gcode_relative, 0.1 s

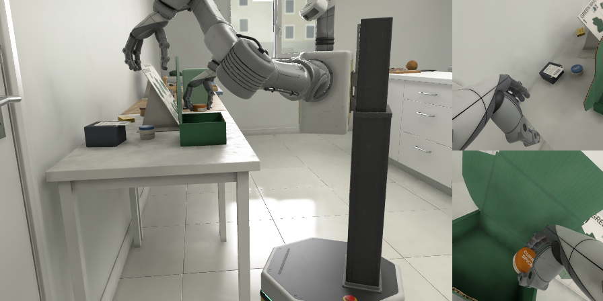R 510 83 913, 0 0 -100, 91 42 0, 46, tips 14 21 134, 25 84 135, 7 83 135, -11 77 131. L 495 452 1081, 0 0 -100, -100 0 0, 75, tips 11 -5 134, 25 -96 135, 6 -97 135, -11 -97 131. Base. Camera -86 1425 1096, 34 -91 -24, -94 -34 -3

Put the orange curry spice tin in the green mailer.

T1 G91 G1 X-0.6 Y0.5 Z-4.0 A0.0 B0.0 C0.0 S31.0
T2 G91 G1 X0.0 Y0.0 Z0.0 A0.0 B0.0 C0.0 S74.9
